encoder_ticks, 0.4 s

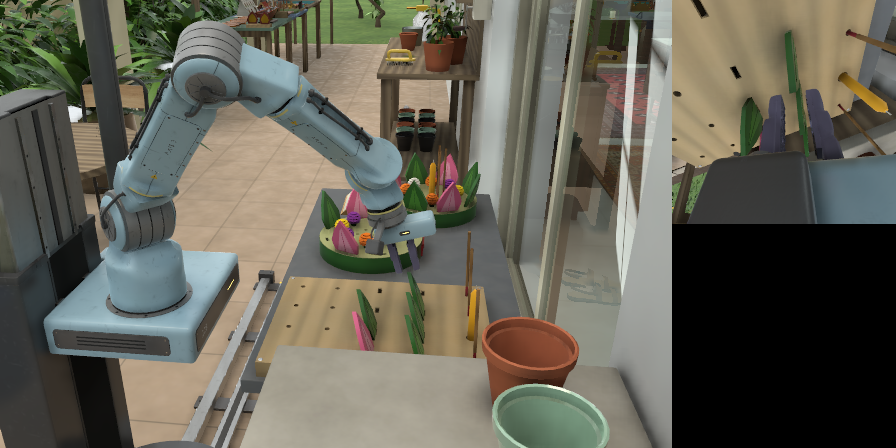R joints 42 38 56 116 -69 43 -52, 557 -17 99, 28 0 -96, 96 -1 28, 20. Torso joints 484. Base. Camera 576 -1049 629, -12 91 -40, 99 13 -1
2530,2477,2680,3364,1259,2541,1458,20,484,0,0,2048

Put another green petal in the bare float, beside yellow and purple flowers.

2502,2496,2650,3362,1231,2522,1492,20,484,0,0,2048
